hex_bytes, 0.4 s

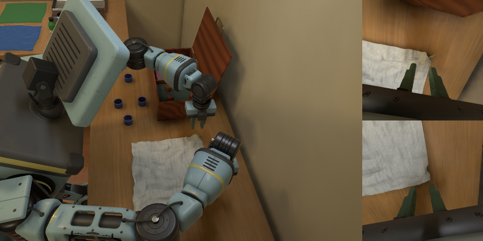R 177 859 489, 0 100 -1, 98 0 19, 28. L 127 860 748, 0 100 0, 98 0 17, 28. Base. Camera 959, 5 74 67, 100 -7 0

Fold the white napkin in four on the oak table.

7FD7DA8FD800800800AA67D37F98F081B8057FFA9A800800800
